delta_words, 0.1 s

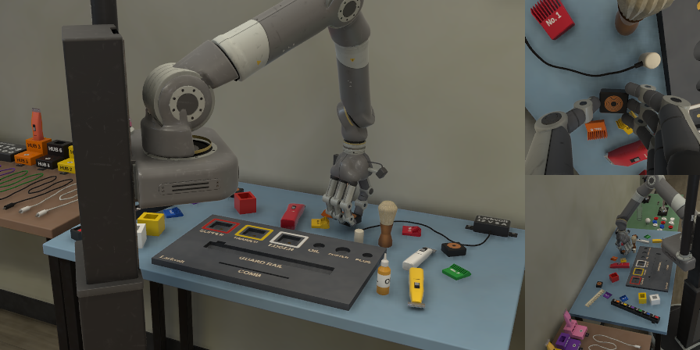R 241 685 1629, 0 100 0, -73 0 -68, 45, tips 0 -33 175, 30 29 177, 0 35 178, -30 29 177. Base. Camera 732, 0 33 94, 100 0 0

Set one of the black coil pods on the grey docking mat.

R left 39 up 22 near 9 cw 10 close 15t500506499i500498500m500493499r500500500 B500500500
